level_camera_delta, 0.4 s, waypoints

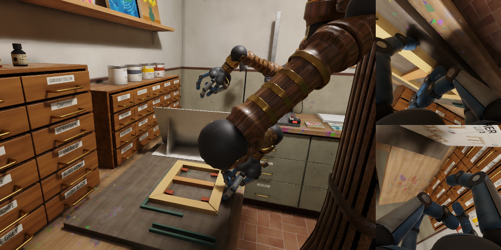R 107 216 1299, -52 79 33, -67 -61 42, 6, tips 0 34 122, 35 0 179, 0 60 179, -35 0 179. L 176 520 841, -48 87 14, 83 50 -25, 0, tips 0 -33 116, 67 0 179, 0 5 157, -67 0 179. Base. Camera 1423, 1 29 96, 100 -2 0

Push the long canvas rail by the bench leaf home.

R500500500500500500501t500500500i500500499m500500500r499501500 L495500502500500500500t500499505i500500500m500510492r500500500 B500500500
